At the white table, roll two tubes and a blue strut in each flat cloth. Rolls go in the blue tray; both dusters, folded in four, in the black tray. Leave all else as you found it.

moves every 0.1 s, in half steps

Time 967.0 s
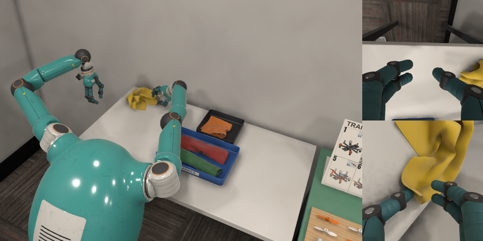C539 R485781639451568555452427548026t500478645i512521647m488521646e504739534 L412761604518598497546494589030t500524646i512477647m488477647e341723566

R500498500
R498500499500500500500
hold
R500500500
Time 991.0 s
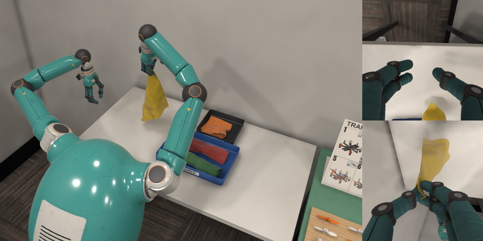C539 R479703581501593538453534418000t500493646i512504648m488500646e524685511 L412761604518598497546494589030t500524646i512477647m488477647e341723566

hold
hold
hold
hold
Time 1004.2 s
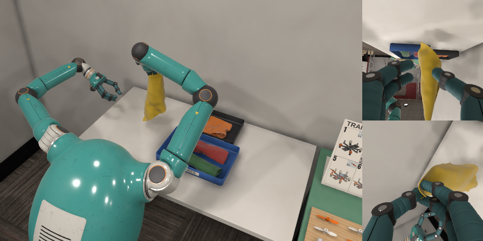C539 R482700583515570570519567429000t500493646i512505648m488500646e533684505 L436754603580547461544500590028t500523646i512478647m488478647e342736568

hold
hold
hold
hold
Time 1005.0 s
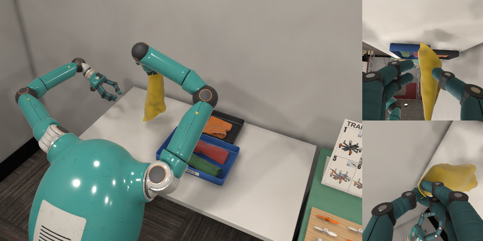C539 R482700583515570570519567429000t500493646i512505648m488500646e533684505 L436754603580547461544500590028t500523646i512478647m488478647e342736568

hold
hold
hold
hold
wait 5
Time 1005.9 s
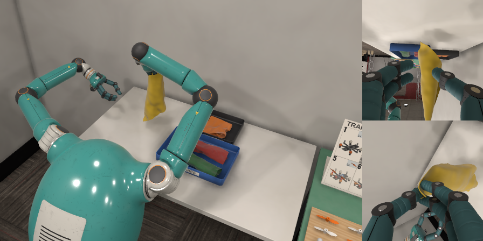C539 R482700583515570570519567429000t500493646i512505648m488500646e533684505 L436754603580547461544500590028t500523646i512478647m488478647e342736568

hold
hold
hold
hold
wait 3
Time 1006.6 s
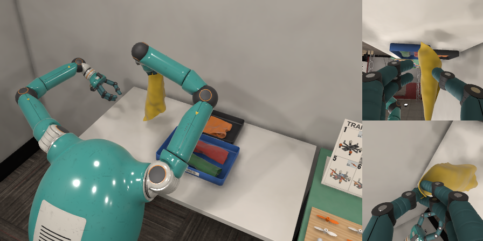C539 R482700583515570570519567429000t500493646i512505648m488500646e533684505 L436754603580547461544500590028t500523646i512478647m488478647e342736568

hold
hold
hold
hold
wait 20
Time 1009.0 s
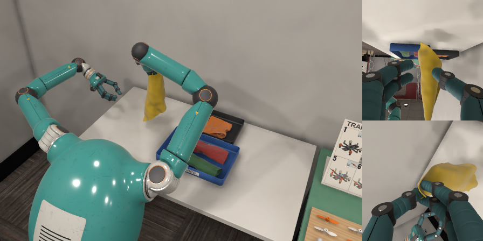C539 R482700583515570570519567429000t500493646i512505648m488500646e533684505 L436754603580547461544500590028t500523646i512478647m488478647e342736568

hold
hold
hold
hold
hold
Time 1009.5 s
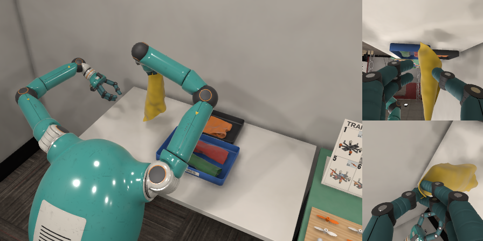C539 R482700583515570570519567429000t500493646i512505648m488500646e533684505 L436754603580547461544500590028t500523646i512478647m488478647e342736568

hold
hold
hold
hold
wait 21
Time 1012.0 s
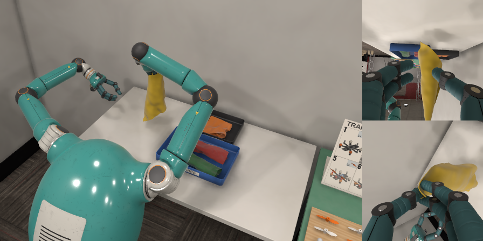C539 R482700583515570570519567429000t500493646i512505648m488500646e533684505 L436754603580547461544500590028t500523646i512478647m488478647e342736568

hold
hold
hold
hold
hold
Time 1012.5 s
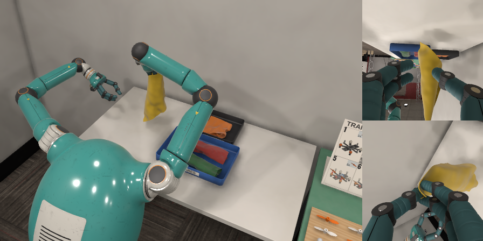C539 R482700583515570570519567429000t500493646i512505648m488500646e533684505 L436754603580547461544500590028t500523646i512478647m488478647e342736568

hold
hold
hold
hold
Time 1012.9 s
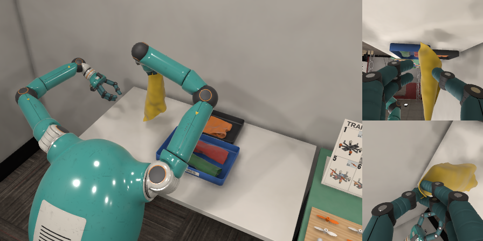C539 R482700583515570570519567429000t500493646i512505648m488500646e533684505 L436754603580547461544500590028t500523646i512478647m488478647e342736568

hold
hold
hold
hold
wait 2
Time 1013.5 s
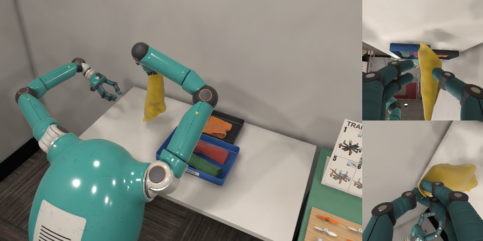C539 R482700583515570570519567429000t500493646i512505648m488500646e533684505 L436754603580547461544500590028t500523646i512478647m488478647e342736568

hold
hold
hold
hold
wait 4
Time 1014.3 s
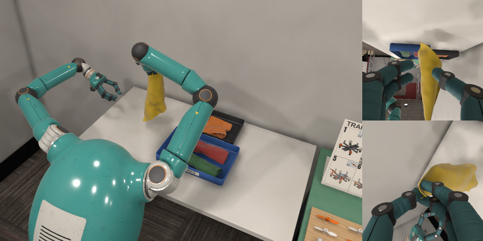C539 R482700583515570570519567429000t500493646i512505648m488500646e533684505 L436754603580547461544500590028t500523646i512478647m488478647e342736568

hold
hold
hold
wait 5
R500500500497506510500
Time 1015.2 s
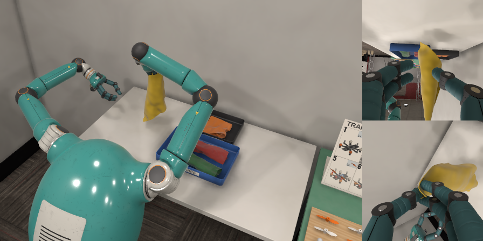C539 R482700583514570570518567428000t500493646i512505648m488500646e533684505 L436754603580547461544500590028t500523646i512478647m488478647e342736568

R501500502495514519500
R501500502493516523500
R502500501493516523500
R502500501492518523500
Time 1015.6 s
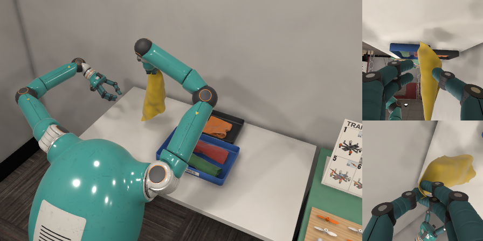C539 R482700583510576565498565424000t500493646i512505648m488499646e533685506 L436754603580547461544500590028t500523646i512478647m488478647e342736568

R502500501492520523500
R501500502492520523500
R503500503492520523500
R504500501492520523500
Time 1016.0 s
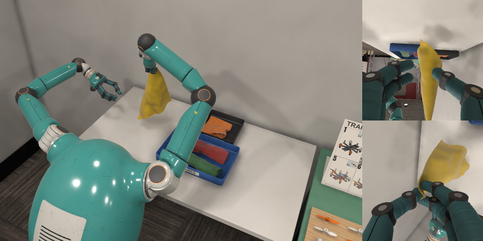C539 R482700583506581558476558422000t500493646i512505648m488499646e532686508 L436754603580547461544500590028t500523646i512478647m488478647e342736568

R502500501492522523500
R501500502492524523500
R501500502490524522500
R502500501490524520500e493496502
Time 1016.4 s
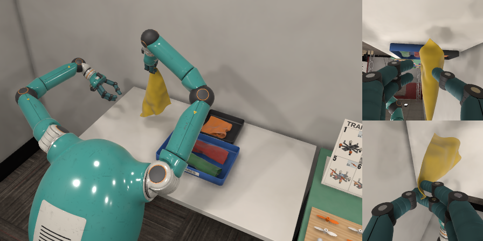C539 R482701583502586552454546424000t500493646i512505648m488499646e530686509 L436754603580547461544500590028t500523646i512478647m488478647e342736568

R502500501490524520500
R502500501491526518500
R503502503491526518500 L500500500
R501500502491528518500
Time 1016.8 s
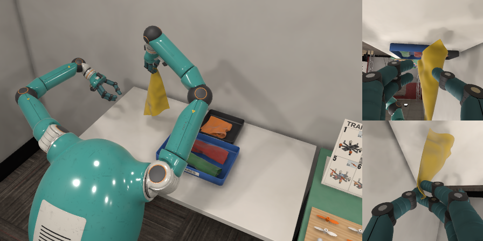C539 R483701583499589545434533433000t500493646i512505648m488498646e529686510 L436754603580547461544500590028t500523646i512478647m488478647e342736568

R502500501491528518500
R502500501489528516500
R504500501489528516500
R501500502489530516500
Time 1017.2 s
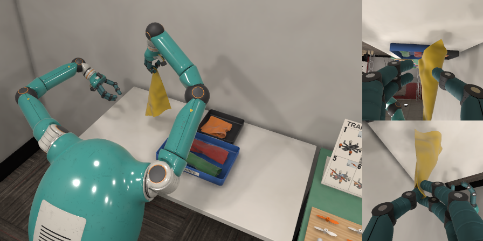C539 R483701583496592539418519446000t500493646i512505648m488498646e526686511 L436754603580547461544500590028t500523646i512478647m488478647e342736568

R501500502491532516500e487494501
R501500502492530514500
R502500501490530514500
R502502501490532514500
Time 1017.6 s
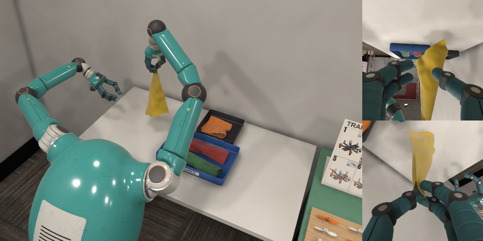C539 R483701584494594533406506466000t500493646i512505648m488498646e523685512 L436754602580547461544500590028t500523646i512478647m488478647e342736568

R504502501492532512500
R504500501492532512500
R502500501490532512500
R501500502490534512500
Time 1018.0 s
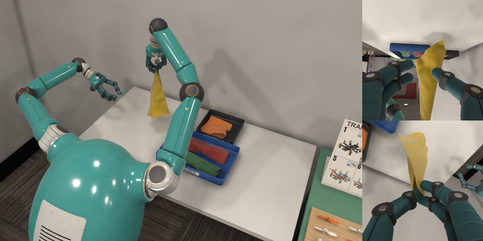C539 R484701584493595529401497486000t500493646i512505648m488498646e521686513 L436754602580547461544500590028t500523646i512478647m488478647e342736568

R501500502493534510500
R502500501493534510500
R502502501493532510500
R502502501493532510500e492494500
